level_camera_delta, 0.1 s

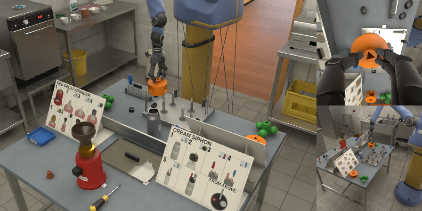R -14 903 1722, -1 100 0, 60 1 80, 31, tips 0 -27 176, 15 26 178, -15 27 178. Base. Camera 1192, 0 54 84, 100 1 0

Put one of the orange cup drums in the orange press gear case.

R529522509500484499485t500522492i500484495m500482494 B500500500
